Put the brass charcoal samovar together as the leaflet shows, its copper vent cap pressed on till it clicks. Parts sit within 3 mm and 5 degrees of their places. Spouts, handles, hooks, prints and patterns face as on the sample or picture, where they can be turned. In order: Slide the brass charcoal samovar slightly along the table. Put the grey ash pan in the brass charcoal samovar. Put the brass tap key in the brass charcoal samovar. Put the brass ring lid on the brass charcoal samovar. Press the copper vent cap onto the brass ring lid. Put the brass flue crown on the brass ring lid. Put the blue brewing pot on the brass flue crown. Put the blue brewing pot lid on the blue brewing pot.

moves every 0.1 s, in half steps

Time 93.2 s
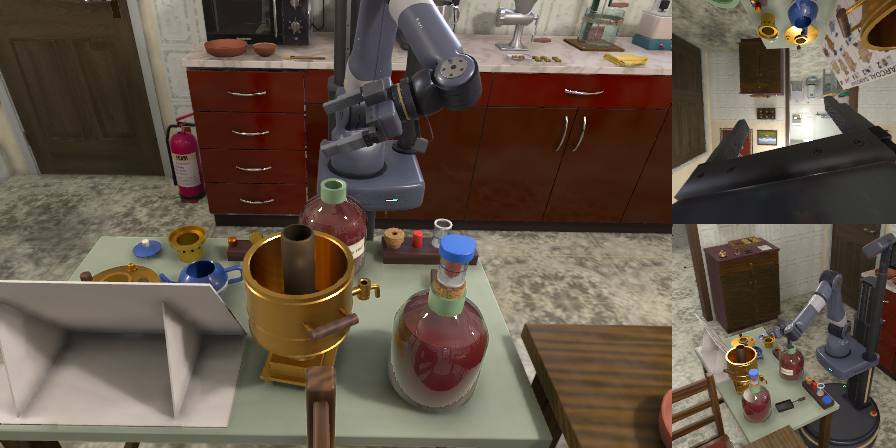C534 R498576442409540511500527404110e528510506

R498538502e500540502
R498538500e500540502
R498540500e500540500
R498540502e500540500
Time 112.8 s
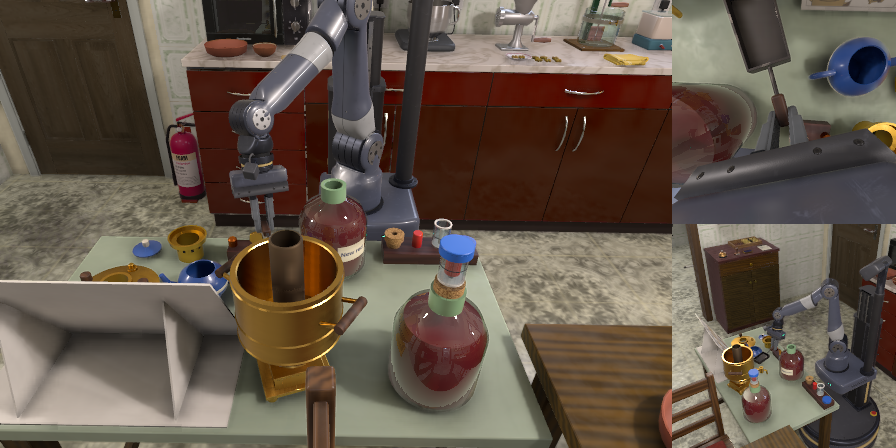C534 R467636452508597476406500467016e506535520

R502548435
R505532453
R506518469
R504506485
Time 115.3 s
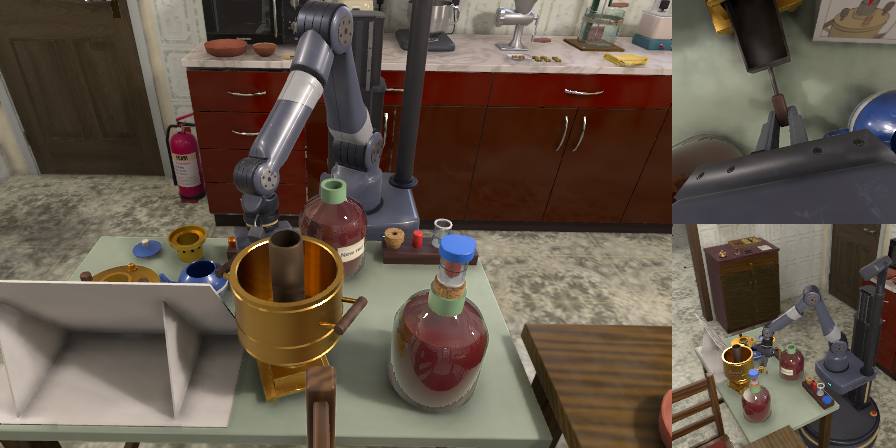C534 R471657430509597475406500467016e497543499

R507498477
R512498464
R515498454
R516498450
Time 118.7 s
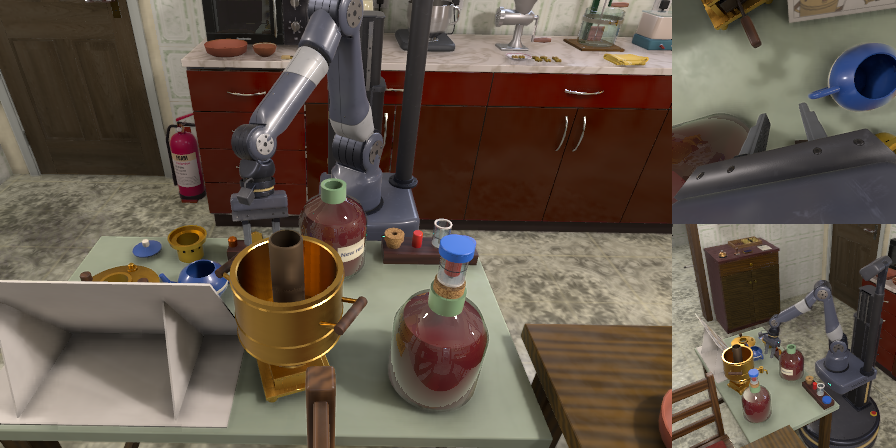C534 R466645445505596471402500482045e502537514

R470496590498516500500
R472500588498514500500
R473500582500514500500
R478500569500512500500
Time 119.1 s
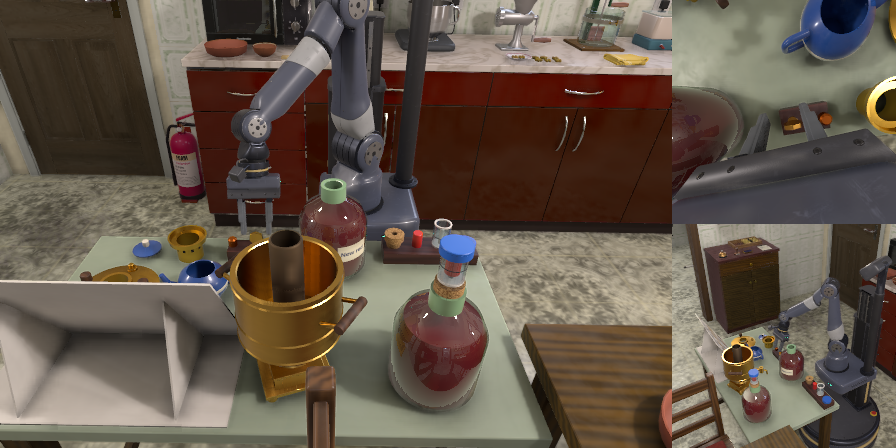C534 R459645463502595469400500493045e506534524

R484500550500508500500
R490500531500504500500
R496500515
R498500504
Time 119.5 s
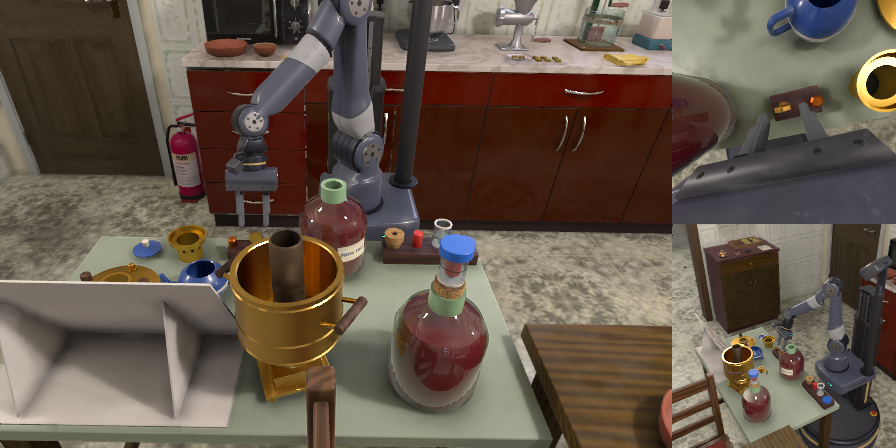C534 R457645469501595469400500496045e507534527

hold
hold
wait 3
R500500498
hold
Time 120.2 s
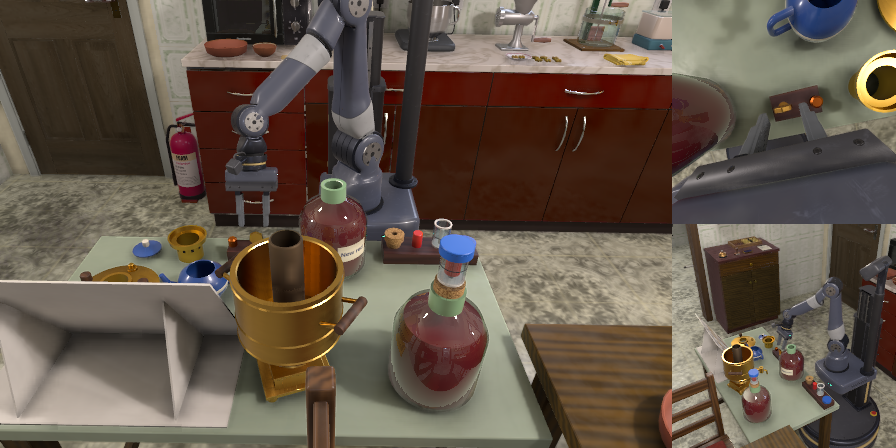C534 R457645469501595469400500496045e507534527

hold
hold
R502510498500504500500
R505520495500506500500
R505534493500504500500
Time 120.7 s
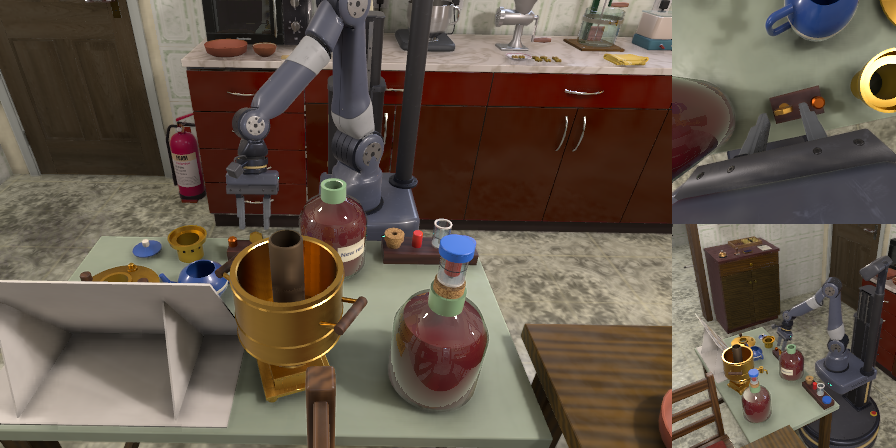C534 R458647468501595469400500498045e506534526

R501542494500502500500
R501538494500502500500
R502526496
R500512500
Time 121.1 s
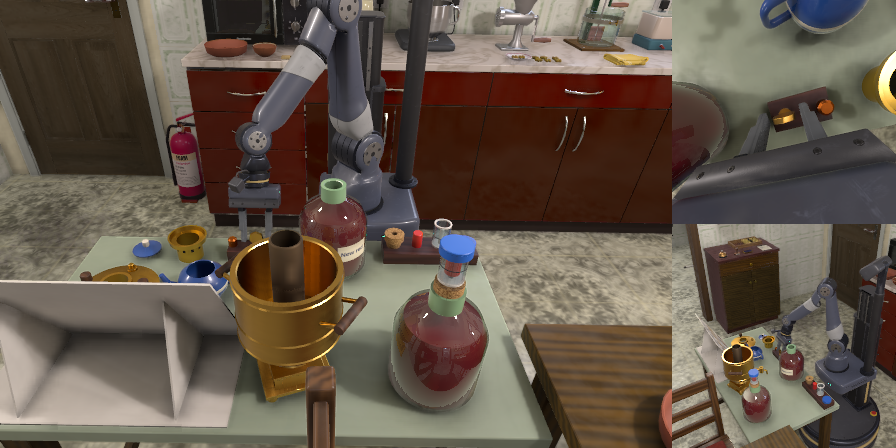C534 R458655467500595469400500500045e501535521

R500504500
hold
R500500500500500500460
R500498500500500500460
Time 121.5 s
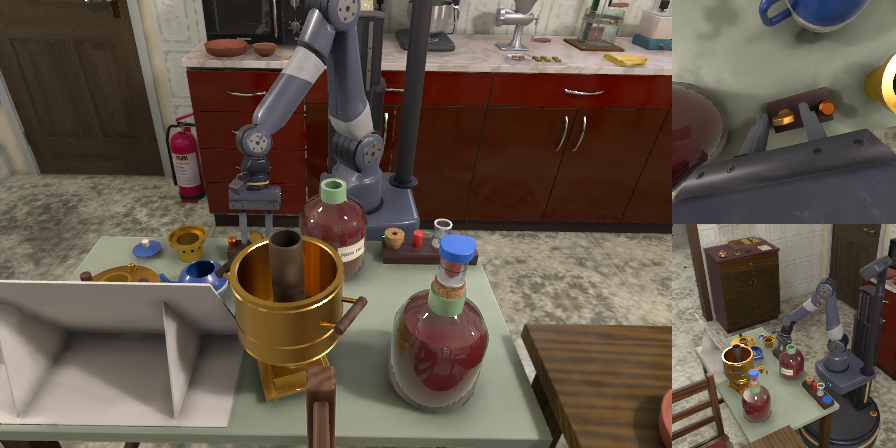C534 R458656467500595469400500500041e501536521

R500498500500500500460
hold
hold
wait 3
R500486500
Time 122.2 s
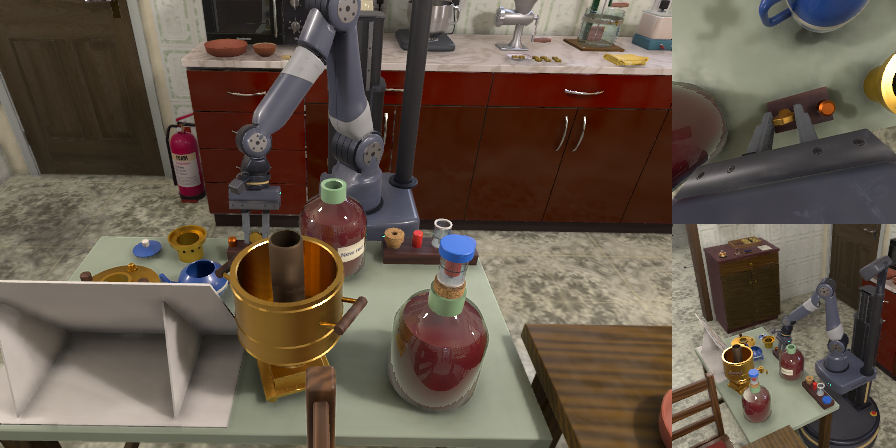C534 R458655467500595469400500500031e501536521

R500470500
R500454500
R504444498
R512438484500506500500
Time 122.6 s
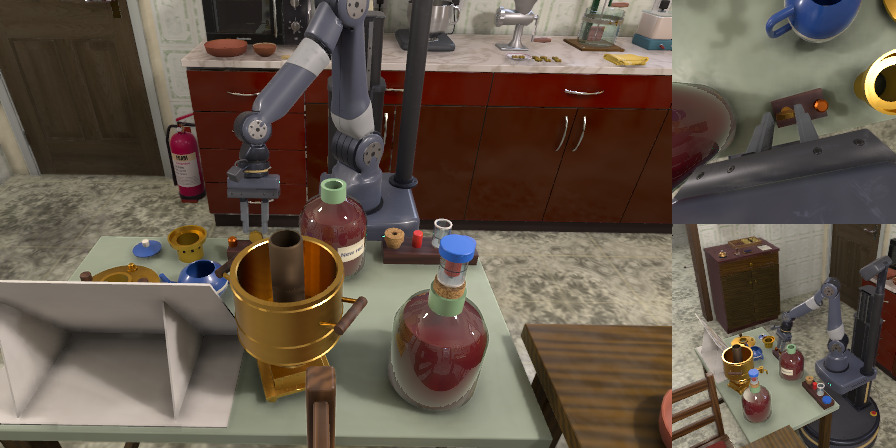C534 R459646467500595469400500500032e507534526

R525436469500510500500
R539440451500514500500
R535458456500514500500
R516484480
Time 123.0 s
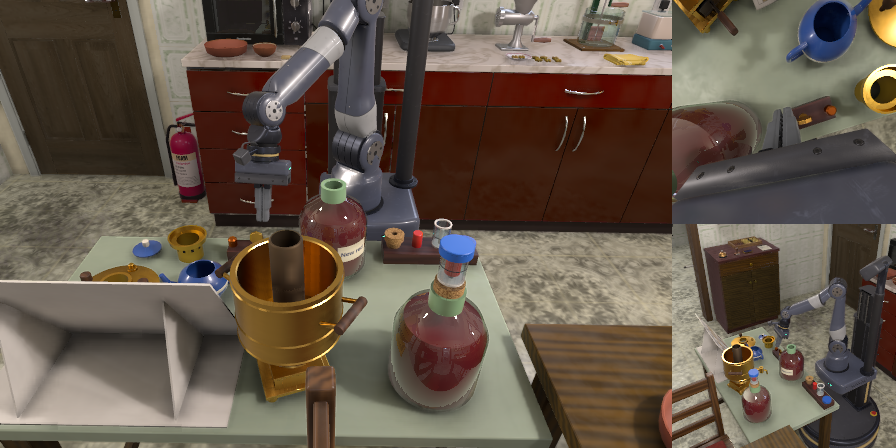C534 R465634458497595470400499509000e514533531

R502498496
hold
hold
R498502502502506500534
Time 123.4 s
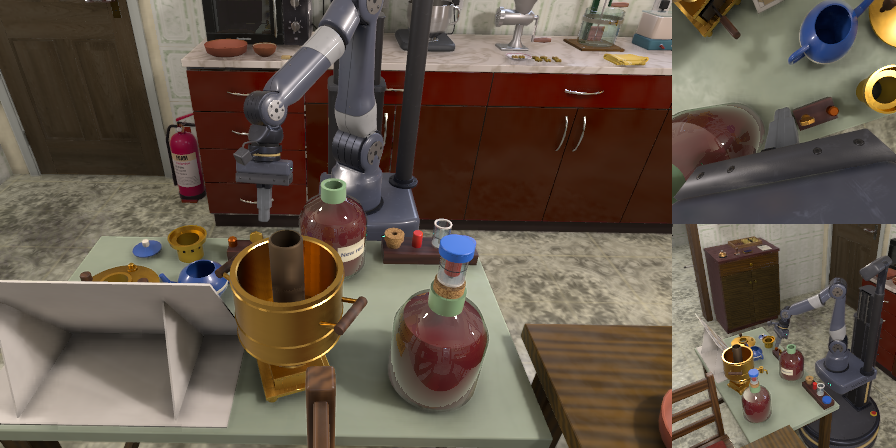C534 R466634458497595470400500510000e514533531

R496504504502514500500
R493508509504522500500
R489512513508530497500
R488516516508540497500
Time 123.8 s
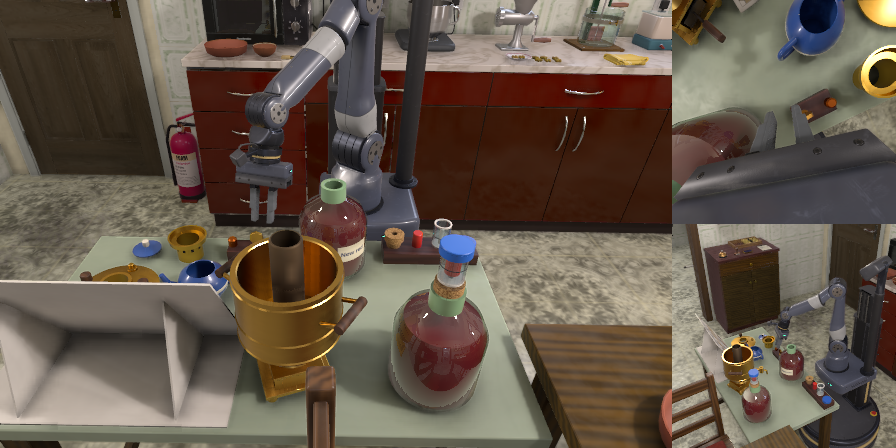C534 R464636460493596474403500526029e513533530

R488518518508546497500
R488520520509548495500
R486518520509548493500
R486518520509548493500
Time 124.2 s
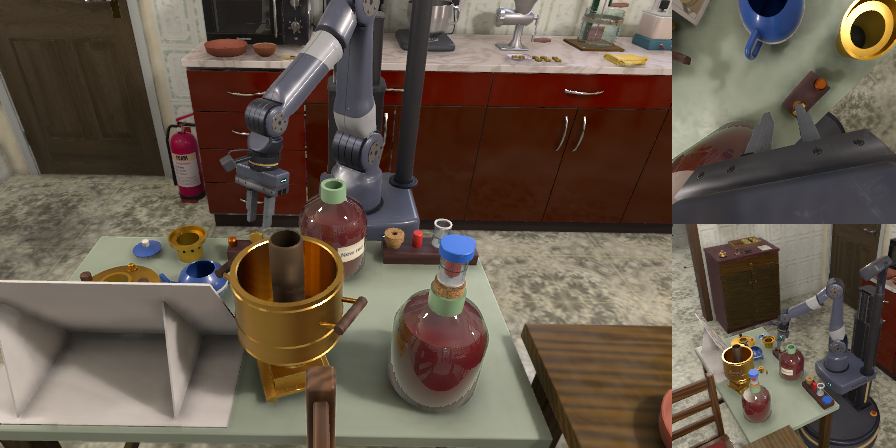C534 R461640463489598484419500558034e511533527

R488518520507548493500
R490516517505542493500
R492514515505536493500
R495510511504526496500
